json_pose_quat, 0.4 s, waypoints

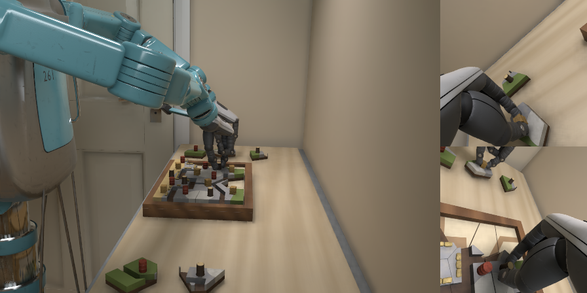R 477 136 62, 3 0 -100, 75 66 2, 1, tips 15 35 124, 16 60 125, 6 44 70. L 509 391 49, 0 0 -100, -100 -1 0, 1, tips 15 -36 124, 16 -59 125, 6 -44 71. Base. Camera 421 -944 377, 5 97 -24, 100 -5 2
{"right": {"position": [0.477, 0.136, 0.062], "rotation": [0.012, 0.410, 0.912, 0.003], "gripper": 0.001, "thumb": [0.015, 0.035, 0.124], "index": [0.016, 0.060, 0.125], "middle": [0.006, 0.044, 0.070]}, "left": {"position": [0.509, 0.391, 0.049], "rotation": [0.000, -0.710, 0.704, 0.002], "gripper": 0.001, "thumb": [0.015, -0.036, 0.124], "index": [0.016, -0.059, 0.125], "middle": [0.006, -0.044, 0.071]}, "base": [0.000, 0.000, 0.000]}

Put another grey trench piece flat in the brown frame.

{"right": {"position": [0.477, 0.136, 0.061], "gripper": 0.000, "thumb": [0.015, 0.038, 0.124], "index": [0.016, 0.058, 0.125], "middle": [0.006, 0.043, 0.070]}, "left": {"position": [0.509, 0.390, 0.099], "rotation": [0.002, -0.708, 0.707, 0.000], "gripper": 0.000, "thumb": [0.015, -0.040, 0.123], "index": [0.016, -0.057, 0.124], "middle": [0.006, -0.044, 0.070]}}
